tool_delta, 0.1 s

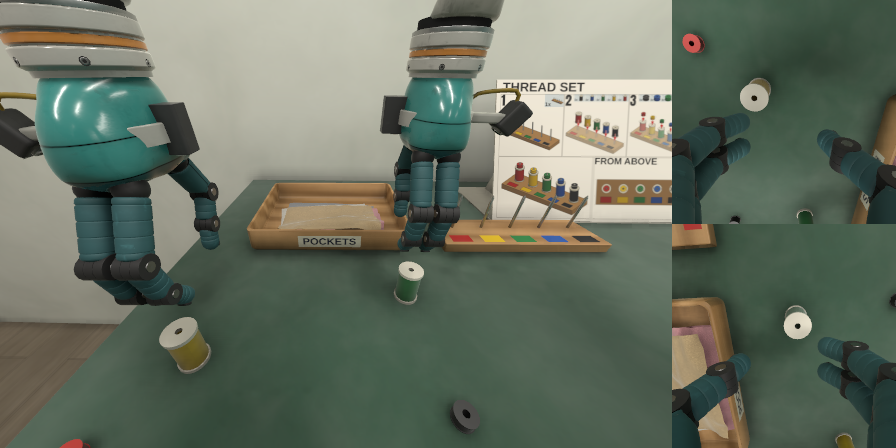R 88 142 233, -1 100 3, -1 3 -100, 54, tips 0 -36 146, 12 35 147, -12 35 146. L -139 143 164, 1 100 3, 1 -3 100, 55, tips 0 36 146, 12 -35 147, -12 -36 147. Base. Head 3 32. Camera 258, 0 53 85, 100 0 0

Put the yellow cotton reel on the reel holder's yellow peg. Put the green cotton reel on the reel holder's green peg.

R507509514498500500502t500499500i500501500m500501500 L510479513503500500501t500500500i500499500m500499500 B500500500
